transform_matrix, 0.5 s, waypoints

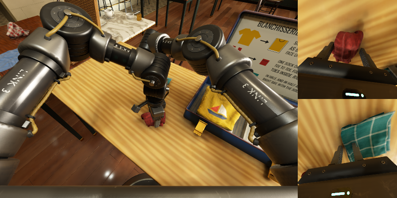R 639 -23 21, 0 0 -100, 81 -59 0, 30. L 431 -23 23, 0 0 -100, 96 28 0, 80. Base. Head 0 52. Camera 125 0 556, 61 0 -79, 0 -100 0
right matrix: 0.592 0.806 0.000 0.639 0.806 -0.592 0.001 -0.023 0.001 0.000 -1.000 0.021; gripper: 0.030
left matrix: -0.283 0.959 -0.005 0.431 0.959 0.283 0.003 -0.023 0.004 -0.004 -1.000 0.023; gripper: 0.080
base: 0.000 0.000 0.000
head: 0.001 0.909

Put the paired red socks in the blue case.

right matrix: 0.592 0.806 0.001 0.639 0.806 -0.592 0.001 -0.023 0.001 0.000 -1.000 0.014
left matrix: -0.283 0.959 -0.005 0.430 0.959 0.283 0.003 -0.022 0.004 -0.004 -1.000 0.016
